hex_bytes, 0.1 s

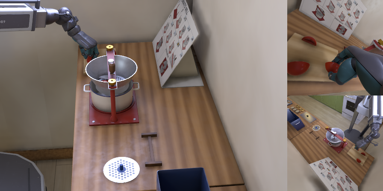R -254 1082 1834, 0 100 0, 95 0 -32, 24, tips 15 26 122, 24 64 123, 6 67 123, -8 30 71, -17 31 63. Base. Camera 1142, 0 58 81, 100 0 0

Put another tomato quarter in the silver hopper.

7BB8676F88047D6856E6E800800800800800800800800800800800800800800800800800800
